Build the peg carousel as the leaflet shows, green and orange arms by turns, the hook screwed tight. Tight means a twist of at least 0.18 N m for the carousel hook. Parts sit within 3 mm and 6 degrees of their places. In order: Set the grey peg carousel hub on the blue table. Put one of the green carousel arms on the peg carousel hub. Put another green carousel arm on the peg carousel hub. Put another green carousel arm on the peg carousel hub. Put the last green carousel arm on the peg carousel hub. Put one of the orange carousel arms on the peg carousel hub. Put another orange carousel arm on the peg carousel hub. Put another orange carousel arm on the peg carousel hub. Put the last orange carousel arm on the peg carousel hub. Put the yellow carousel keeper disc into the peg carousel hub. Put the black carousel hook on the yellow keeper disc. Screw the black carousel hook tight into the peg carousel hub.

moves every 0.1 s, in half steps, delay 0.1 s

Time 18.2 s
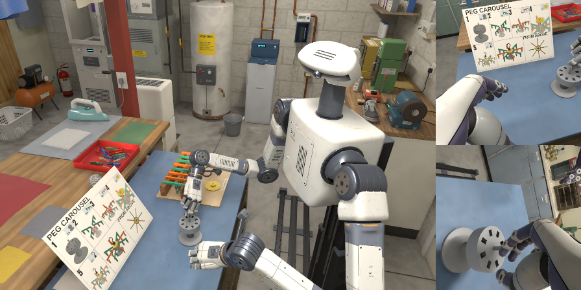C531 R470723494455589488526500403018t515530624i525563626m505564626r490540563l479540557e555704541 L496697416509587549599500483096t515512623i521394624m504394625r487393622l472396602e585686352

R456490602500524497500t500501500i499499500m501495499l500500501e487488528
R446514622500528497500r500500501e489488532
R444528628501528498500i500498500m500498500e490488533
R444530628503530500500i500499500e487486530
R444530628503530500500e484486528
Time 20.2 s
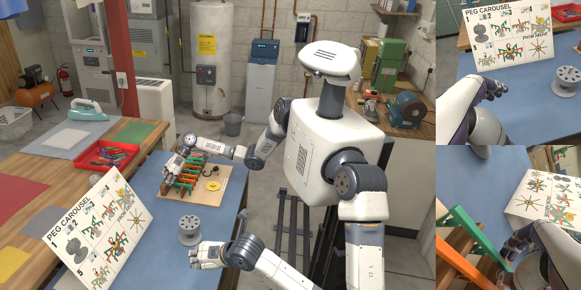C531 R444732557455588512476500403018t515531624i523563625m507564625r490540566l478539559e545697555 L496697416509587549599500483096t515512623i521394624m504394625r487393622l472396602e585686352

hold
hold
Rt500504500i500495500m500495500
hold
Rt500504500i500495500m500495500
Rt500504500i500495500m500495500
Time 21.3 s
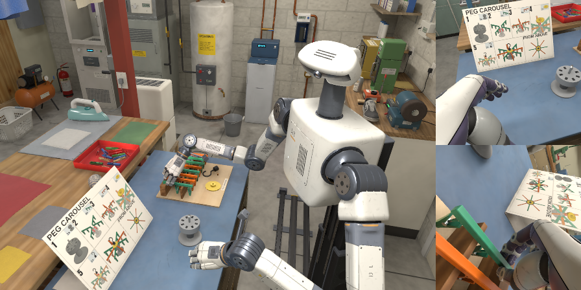C531 R444734557455588512476500403007t515535624i524557625m506557625r490540565l478539559e545697554 L496697416509587549599500483096t515512623i521394624m504394625r487393622l472396602e585686352

Rr500500497
R500496500i499493498r500500497l501500498
R500476500l501500498
R500450500t501511496r500500497l500500498
R504420495l500500498
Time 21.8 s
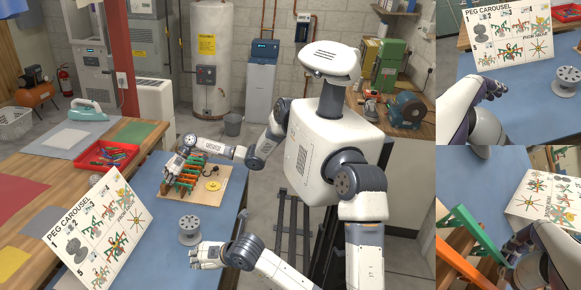C531 R444732557455588512476500403005t515536624i524557625m506557625r490540561l479539555e545697555 L496697416509587549599500483096t515512623i521394624m504394625r487393622l472396602e585686352

R509402484r500501497l500500498e494494511
R521396461e502500501
R535402436500502500500r500501498l500501498
R551416411
R561428395498504499500
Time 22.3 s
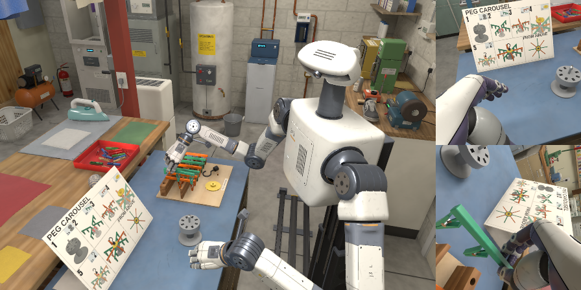C531 R448709549454588513475501403006t515536624i524556625m506556625r490541557l479540552e545696556 L496697416509587549599500483096t515512623i521394624m504394625r487393622l472396602e585686352

R565440389498504499500r499501499l500501499e525524464
R566448385498504499500e519524457
R562452384e512522454
R552456384500504500500r500502499l500501500e499516454
R525464386e475510449
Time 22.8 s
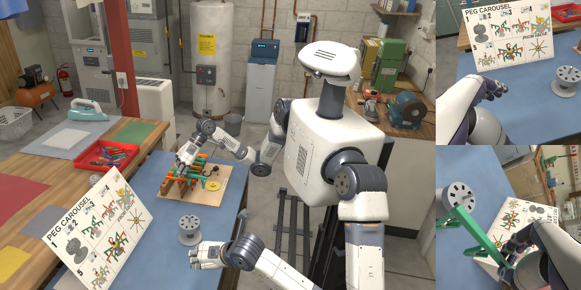C531 R463695522455588514472500404006t515536624i524556625m506556625r490542556l478541551e551701548 L496697416509587549599500483096t515512623i521394624m504394625r487393622l472396602e585686352

R499472384498504499500e456506442
R487482373e450504430
R494492361498504499500e459502442
R517518360e489506462
R538546379e518506496
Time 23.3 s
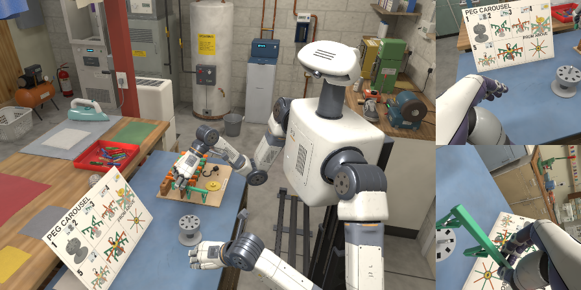C531 R464690492456588515468500405006t515536624i524556625m506556625r490543556l478542551e542703534 L496697416509587549599500483096t515512623i521394624m504394625r487393622l472396602e585686352

R552578424499502502500e558512519
R553594469e589514531
R553598502e605512536
R552590514e603504537
R551582518e594498538
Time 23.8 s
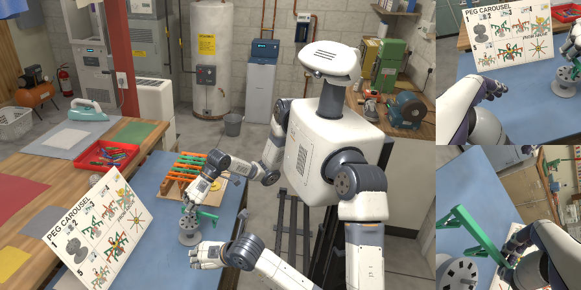C531 R475709479456588516467500406006t515536624i524556625m506556625r490543556l478542551e555705537 L496697416509587549599500483096t515512623i521394624m504394625r487393622l472396602e585686352

R550570517e582492534
R542548517e565490526
R535528514
R521512508
hold
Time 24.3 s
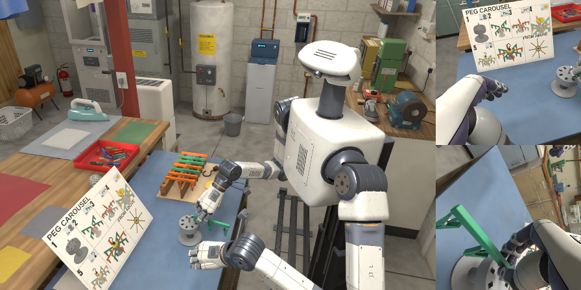C531 R486721483455588515467500406006t515536624i524556625m506556625r490543556l478542551e574704544 L496697416509587549599500483096t515512623i521394624m504394625r487393622l472396602e585686352

hold
hold
R498504499495496496500
R497506500489494494500
R499504502489496494500
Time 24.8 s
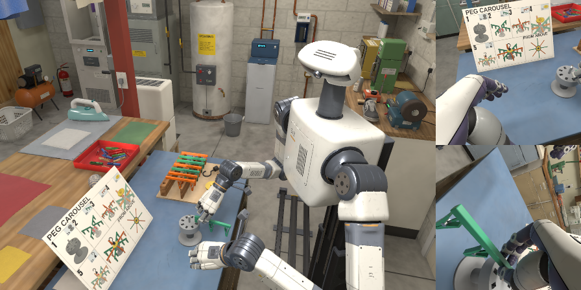C531 R486722482456589513469499405006t515536624i524556625m506556625r490543556l478542551e575703545 L496697416509587549599500483096t515512623i521394624m504394625r487393622l472396602e585686352

Rt500512496i498493497m500495498
hold
hold
hold
R500502500500502503500
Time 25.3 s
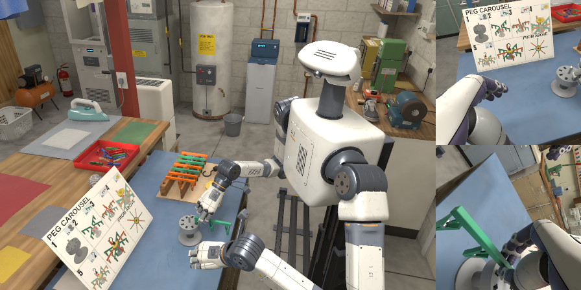C531 R486722482458590509469495405005t514536624i523556625m506557625r490543556l478542551e574703547 L496697416509587549599500483096t515512623i521394624m504394625r487393622l472396602e585686352

R500502500499504504500
R501506498499504504500
R501508498
R501512498
R500512500
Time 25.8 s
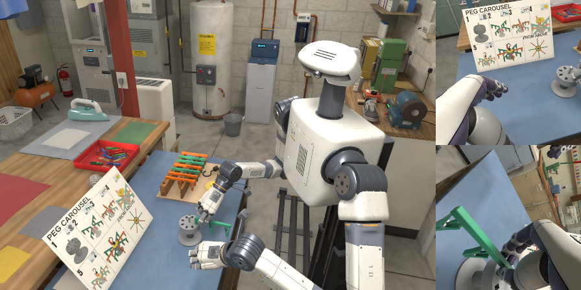C531 R486724482456589510468495406005t514536624i523556625m506557625r490543556l478542551e577703546 L497697416509587549599500483096t515512623i521394624m504394625r487393622l472396602e585686352

R500512500
R500512500
R500512500
R500512500
R500512500t502511497
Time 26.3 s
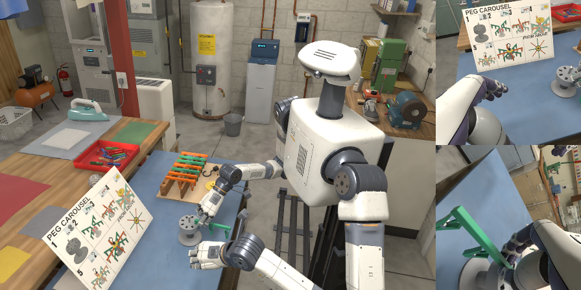C531 R486727482456589510468495406005t514536624i523556625m506557625r490543556l478542551e578703546 L496697416509587549599500483096t515512623i521394624m504394625r487393622l472396602e585686352

R500512500
R500510500
R500510500
hold
R500504500
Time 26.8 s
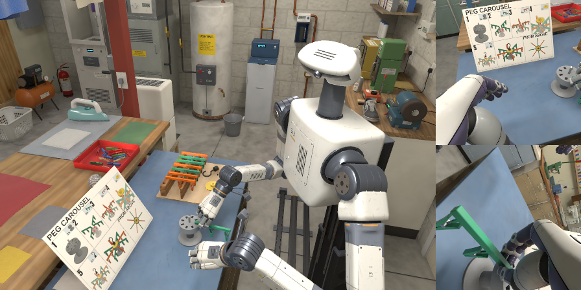C531 R486729482456589510468495406006t514536624i523556625m506557625r490543556l478542551e578702547 L496697416509587549599500483096t515512623i521394624m504394625r487393622l472396602e585686352

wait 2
Rt501506498i499497499m500497499
R500500500t501500500i500500501m500500501
R500498500t500498500i500502500m500502500
R498494499t500496500i500504500m500504500
R499478502t500496500i500504499m500504499
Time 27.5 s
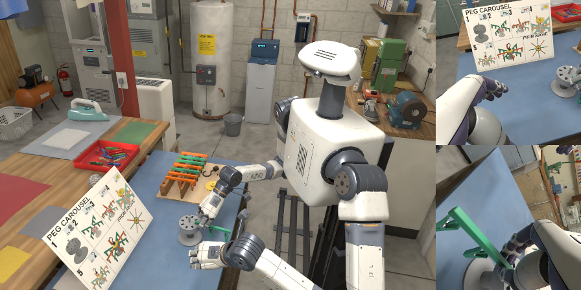C531 R486729482456589510468495406008t514534624i523557626m506558626r490543556l478542551e578702547 L496697416509587549599500483096t515512623i521394624m504394625r487393622l472396602e585686352

R496460509t500498500i500504500m500504500r500499501l500500501e489502502
R483456542r500498504l501498503e481492528
R470468577500498500500t501500500i500502500r500499503l501497504e476478562
R468480613r500498506l500499504e483460592
R472488628503498500500r500499504l500500502e496446602
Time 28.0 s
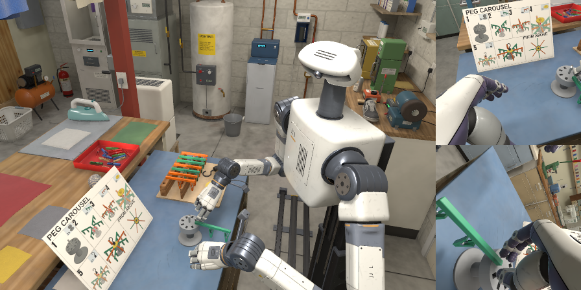C531 R484722489456589510468495405016t514531624i523562625m506563625r490542559l478540554e575701552 L497697416508587549599500483096t515512623i521394624m504394625r487393622l472396602e585686352

R473496637503498500500r500500504l500500502e505438601
R470500634503496500500r500500502e505436591
R468504633r500500502l501500502e503438580
R466504632502498501500r500500502e501440568
R465504634502498501500r500500502l500500502e500444557
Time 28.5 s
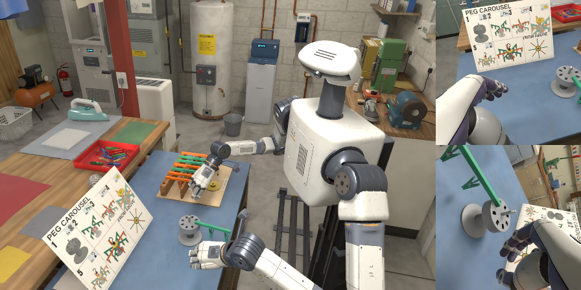C531 R477721521456589510471496405017t515531624i523563625m506563625r490541564l478540557e575687574 L497697416508587549599500483096t515512623i521394624m504394625r487393622l472396602e585686352

R465504634503498500500e494452545
R465504634503498500500l500500501e489460534
R465504634503498500500l501499501e484470528
R465506634503498500500
R466506632503498500500
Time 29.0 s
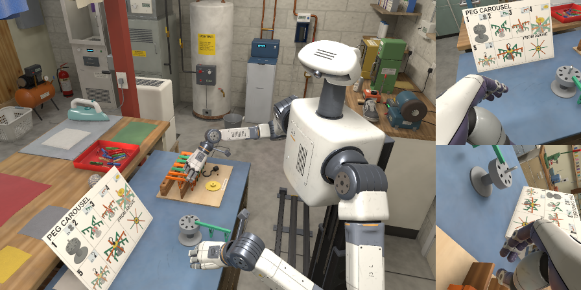C531 R469722553455589510472497404017t515531624i523563625m506563625r490541566l478539559e574676585 L496697416508587549599500483096t515512623i521394624m504394625r487393622l472396602e585686352

R465504634503498500500
R466504632503498500500
R465504634503498500500
R466504629504498501500
R469508622
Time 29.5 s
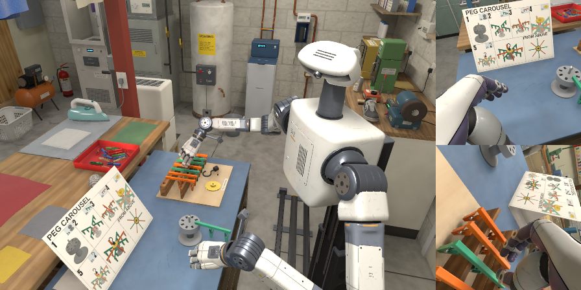C531 R461723585455589510475498403017t515531624i523563625m506563625r490541566l479539560e564672588 L496697416508587549599500483096t515512623i521394624m504394625r487393622l472396602e585686352

R474514605503498500500
R484526568
R492532531
R500526507
hold
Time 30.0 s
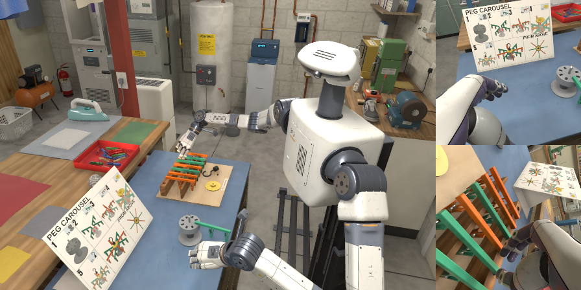C531 R455727605455589510476499403017t515531624i523563625m506563625r490541566l479539560e550669588 L496697416509587549599500483096t515512623i521394624m504394625r487393622l472396602e585686352

hold
hold
hold
R498512499
R500524500
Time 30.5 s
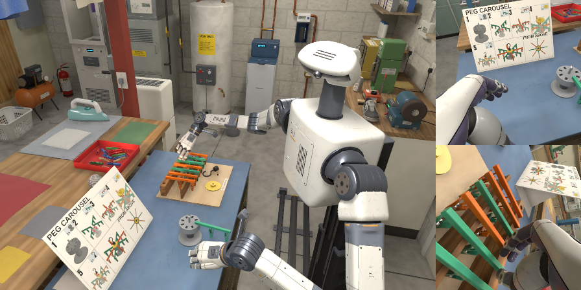C531 R455728606455589511476500403017t515531624i523563625m506563625r490541566l479539560e549670588 L496697416509587549599500483096t515512623i521394624m504394625r487393622l472396602e585686352

R501530498
R500524500502500501500
R500516500
hold
hold
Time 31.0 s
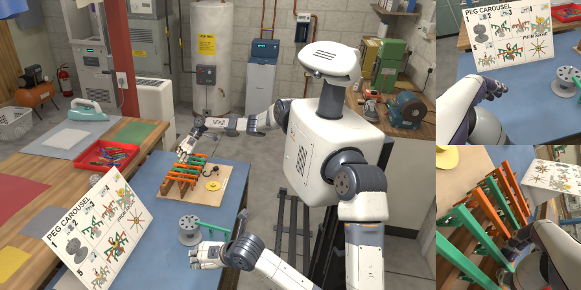C531 R455734606455588512476500403017t515531624i523563625m506563625r490541566l479539560e548672586 L496697416509587549599500483096t515512623i521394624m504394625r487393622l472396602e585686352

hold
Rt500504500i500496500m500495500
hold
Rt500504500i500496500m500495500
Rt500504500i500496500m500495500
Rt500502500i500496500m500497500
Rt500499500i500495500m500500499
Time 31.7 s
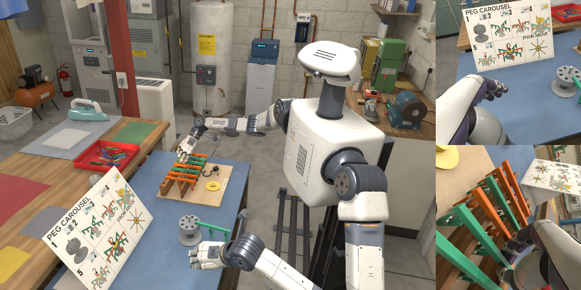C531 R455734606455588512476500403008t515535624i523558625m506557626r490541566l479539560e548672586 L496697416509587549599500483096t515512623i521394624m504394625r487393622l472396602e585686352

Rt500504498i500499499m500497498
Rt501510497i499498499m500495498r500500498l500501498
Rt502515495i499497498m499493497r500500497l501500497
Ri499495498l501500497
Rt501513496r500500497l501500497
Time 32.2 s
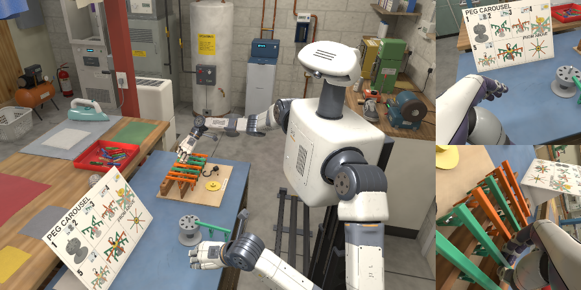C531 R455734606455588512476500403006t515535624i523557625m507556625r490541565l479539559e548672586 L496697416509587549599500483096t515512623i521394624m504394625r487393622l472396602e585686352

Rr500500497
R500488500r500500497l500500498
R500466500t501512496r500500497l500500498
R500436497
R503414492500496500500r500501497l500501498e524464531
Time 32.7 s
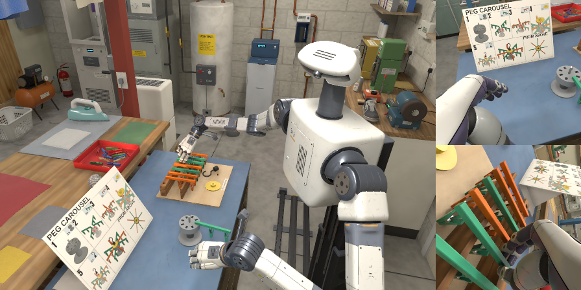C531 R455731605455588512476500403006t515536624i523557625m506556625r490540560l479539554e549671587 L496697416509587549599500483096t515512623i521394624m504394625r487393622l472396602e585686352

R507406470501488496500
R514416438502474491500
R518438406501462488500r499501499l500501499
R523460385501452486500
R524478374501448486500
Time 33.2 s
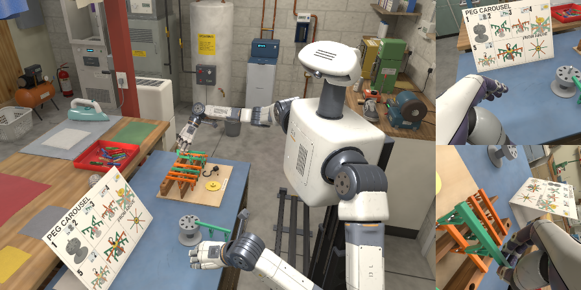C531 R458712595457590506490502400006t515536624i523557625m506556625r490541557l479540552e554663593 L497697416509587549599500483096t515512623i521394624m504394625r487393622l472396602e585686352

R526490368500444487500r500501499l500501499e474494498
R526496368498444489500e469500492
R527498370496444492500e464508485
R526498368495442494500
R526498368494442495500
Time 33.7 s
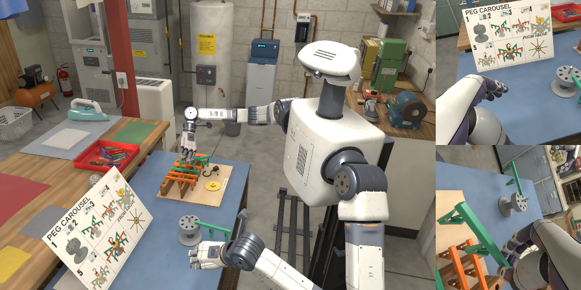C531 R463709567466594492530502405006t515536624i523557625m506556625r490542556l478542551e548662592 L496697416509587549599500483096t515512623i521394624m504394625r487393622l472396602e585686352

R526498368494442498500
R525498369493444500500
R526498368492444501500
R526496368490444503500
R525502369489446504500e446534442
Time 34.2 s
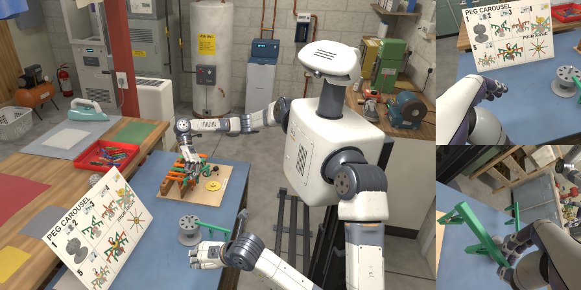C531 R470709535476594474570498429006t515536624i523557625m506556625r490542556l478542551e537670583 L496697416509587549599500483096t515512623i521394624m504394625r487393622l472396602e585686352

R524510374488448506500e447522448
R523528392490456507500e457520451
R516552425491468506500e477524458
R510564460495482504500
R504558485t500512496
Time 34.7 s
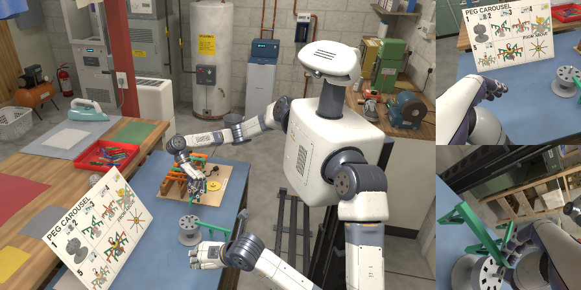C531 R476713504487590458594498465006t515536624i523557625m506556625r490542556l478542551e526676571 L496697416509587549599500483096t515512623i521394624m504394625r487393622l472396602e585686352

R501538498
R500520500
R500506500
hold
hold
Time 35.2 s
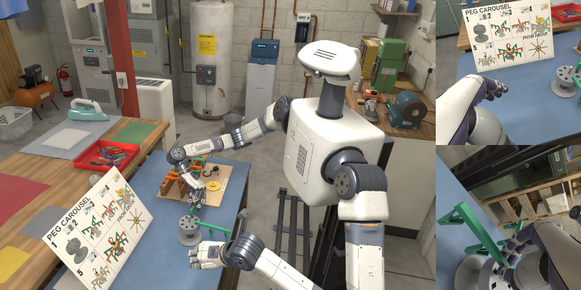C531 R477722502487589456595498468005t515536624i523557625m506556625r490542556l478542551e527679568 L496697416509587549599500483096t515512623i521394624m504394625r487393622l472396602e585686352

hold
R500502500502494501500
R500504500500488503500
R501508498500490503500
R500510500
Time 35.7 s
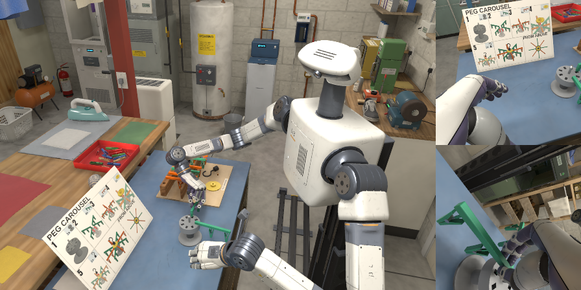C531 R477722502488589456596499473005t515536624i523557625m506556625r490542556l478542551e526679568 L496697416509587549599500483096t515512623i521394624m504394625r487393622l472396602e585686352

R500512500
R499512502
R500512500
R500512500
R500512500
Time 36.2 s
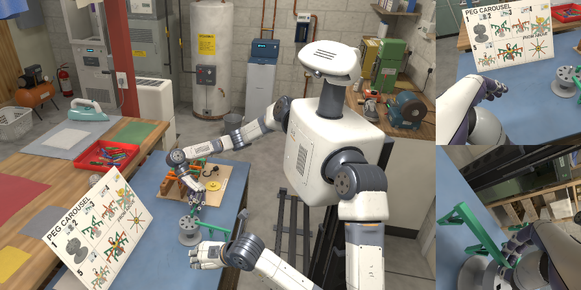C531 R477725502488589456596499473005t515536624i523557625m506556625r490542556l478542551e526680567 L496697416509587549599500483096t515512623i521394624m504394625r487393622l472396602e585686352

R500512500
R500512500
R500512500
R500512500
R500512500
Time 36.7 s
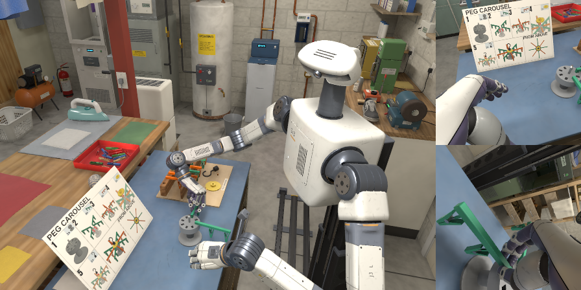C531 R477728502488589456596499473005t515536624i523557625m506556625r490542556l478542551e526680566 L496697416509587549599500483096t515512623i521394624m504394625r487393622l472396602e585686352

hold
hold
hold
Rt500506499i499497499m500496499
R500500500t500501500i500499500m500499500
R500498500t500498500i500502500m500502500
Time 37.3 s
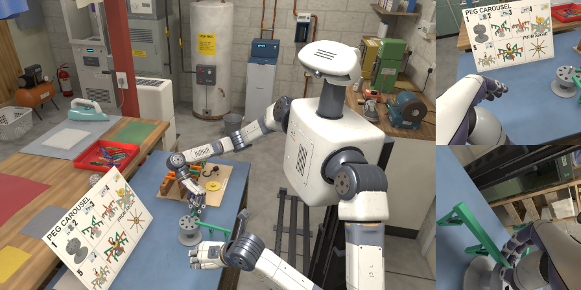C531 R477729502488589456596499473006t515536624i523557625m506556625r490542556l478542551e526681566 L496697416509587549599500483096t515512623i521394624m504394625r487393622l472396602e585686352

R500494500t500496500i500504500m500504500
R499474502i500504500m500504500
R497454508503508500500i500503500m500504500
R492450531509534494500i500502500m500503500r500498503l500499501
R484462558513564490500r500498506l501498505
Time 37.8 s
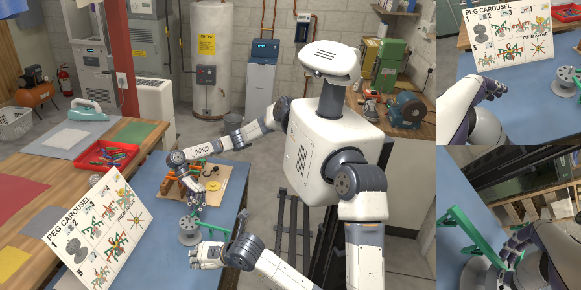C531 R477725502488589457596499472015t515532624i523561625m506561625r490542556l478542551e526680567 L496697416509587549599500483096t515512623i521394624m504394625r487393622l472396602e585686352

R477482580514584488500t500499500r500498505l500498504
R472496594513592492500l501499506
R468506606511594498500r500500502
R464508615508592503500r500500502l501500504
R461508626504586508500r500500502l500500502
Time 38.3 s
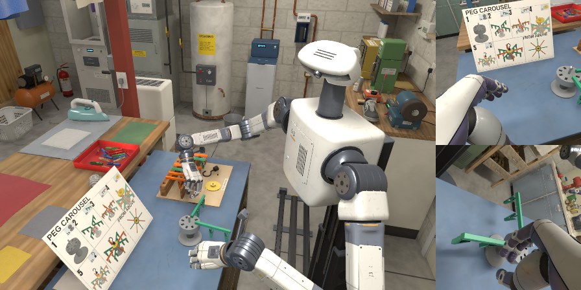C531 R471721522473594480559500420017t515531624i523563625m506563625r490540562l479539558e539673582 L496697416509587549599500483096t515512623i521394624m504394625r487393622l472396602e585686352

R458510633502578511500r500500502
R457512638499566514500r500500502
R457512638499556514500
R456512642499548514500
R456510639499540512500
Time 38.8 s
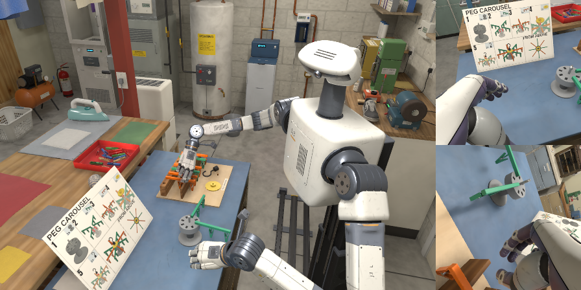C531 R461723554460592502502503400017t515531624i523563625m506563625r490540565l478539560e555667591 L497697416508587549599500483096t515512623i521394624m504394625r487393622l472396602e585686352

R459510632498530509500
R462512619500522507500
R473518582501514506500
R484524548500508503500
R494518518
